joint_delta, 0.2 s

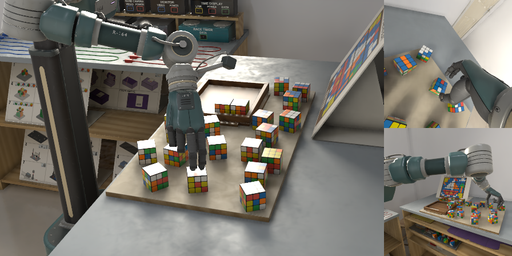R joints 101 66 -118 90 56 -74 98, 565 -463 90, -1 -1 -100, 44 -90 0, 51, tips 15 14 124, 24 80 125, 6 80 126, -10 40 66, -22 39 59. Torso joints 641. Base. Camera 942 -1360 657, -35 82 -46, 93 36 -6

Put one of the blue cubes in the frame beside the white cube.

R480496498495491515514501t500500500i500500500m500500500r500500500l500500500 B500500500
